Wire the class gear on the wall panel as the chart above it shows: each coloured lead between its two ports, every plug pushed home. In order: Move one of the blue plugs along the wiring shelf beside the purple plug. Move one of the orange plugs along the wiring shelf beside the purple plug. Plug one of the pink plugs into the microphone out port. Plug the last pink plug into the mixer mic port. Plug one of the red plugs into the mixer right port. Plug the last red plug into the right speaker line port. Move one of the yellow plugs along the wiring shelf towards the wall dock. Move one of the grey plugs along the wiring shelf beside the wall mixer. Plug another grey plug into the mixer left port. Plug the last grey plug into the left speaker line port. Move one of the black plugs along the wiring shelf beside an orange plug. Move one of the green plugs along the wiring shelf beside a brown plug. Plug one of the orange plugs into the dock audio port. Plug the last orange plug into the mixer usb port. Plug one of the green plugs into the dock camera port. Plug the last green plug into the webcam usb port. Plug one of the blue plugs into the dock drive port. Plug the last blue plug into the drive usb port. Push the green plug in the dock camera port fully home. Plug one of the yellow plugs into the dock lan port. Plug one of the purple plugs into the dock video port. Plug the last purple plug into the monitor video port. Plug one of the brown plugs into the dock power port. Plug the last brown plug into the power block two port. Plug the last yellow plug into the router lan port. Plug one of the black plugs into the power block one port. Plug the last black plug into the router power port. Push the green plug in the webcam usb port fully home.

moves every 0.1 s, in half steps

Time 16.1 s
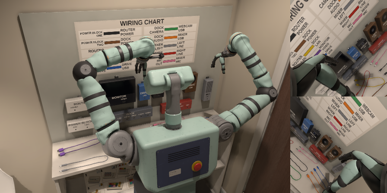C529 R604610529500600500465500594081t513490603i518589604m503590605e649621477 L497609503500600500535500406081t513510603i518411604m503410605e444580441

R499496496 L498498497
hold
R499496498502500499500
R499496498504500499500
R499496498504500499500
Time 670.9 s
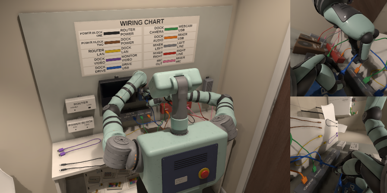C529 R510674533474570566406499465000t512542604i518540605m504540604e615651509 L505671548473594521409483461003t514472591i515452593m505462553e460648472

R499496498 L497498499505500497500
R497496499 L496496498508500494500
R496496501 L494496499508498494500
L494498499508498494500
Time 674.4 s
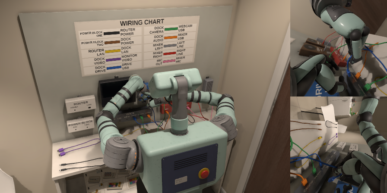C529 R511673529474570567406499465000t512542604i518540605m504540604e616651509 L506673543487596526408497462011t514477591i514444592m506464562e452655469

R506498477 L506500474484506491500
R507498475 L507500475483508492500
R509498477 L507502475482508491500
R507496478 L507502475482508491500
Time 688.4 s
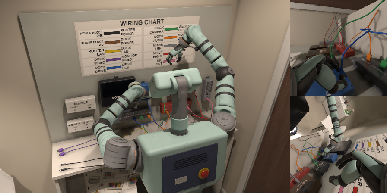C529 R544606551502591542405516471031t513517605i517561605m504561605e605607504 L503670552477569568404497471007t517475590i515449592m506463553e448665465

R461430447507510500500 L507468471m500501503
R453434450507510500500 L506458462t498501500m500500505
R447438451507510500500 L504450453497498499500m500500505e489484498
R439442454508512502500 L503452447495490496500i499500500m500500505
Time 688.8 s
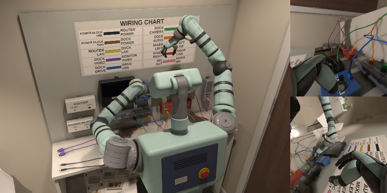C529 R534592541506588546404517480031t513517605i517561605m504561605e598597499 L504662544477570568404497471010t516477590i515445592m506463557e445661464

R436444457508512502500 L501458446491482494500m500500505
R434446458507510500500 L498468451487476492500
R437450461509510499500 L495478457486472490500
R446458467508510502500 L494482460488470489500
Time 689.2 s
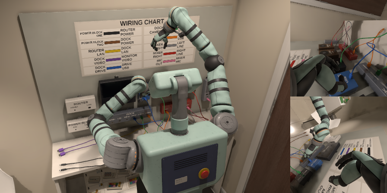C529 R522582533510586550402518488031t513517605i517561605m504561605e584588493 L504656535471575559409499458010t515476590i514446592m506463562e443656464

R457466473507508500500 L496482459486470490500
R477480484 L499480460486472490500
R495492493 L497482463487474492500
R503498498501500502500 L500488478491484494500
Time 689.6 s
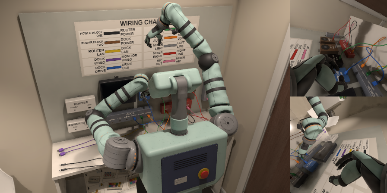C529 R514576529513584552402519494031t513517605i517561605m504561605e577585489 L502653526466583545421501439010t515476590i514446592m506463562e441649464

hold
hold
L501498497
L498500497t499498501i500502500
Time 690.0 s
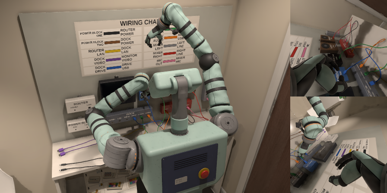C529 R514576529512584553402518494031t513517605i517561605m504561605e578585489 L502652524466585541424500435010t515476590i514446592m506463562e441647464

L488520504496506498500t499498500i500503499
L475542513492512496500t500493497i501508496m500500498
L465558519490516492500t500500499i500502499m499500500
L461566522489520491500t501495498i501505498m500500499e488566479
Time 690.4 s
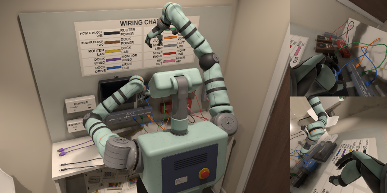C529 R514576529512584553402518494031t513517605i517561605m504561605e578585489 L498661527472588539419500441003t515472589i515451590m506463561e438655462

L465568524488520494500t500501502i499497502m500500501e495562482
L471570525488518496500m500500501e503550486
L482572527487516499500
L493572529488514501500
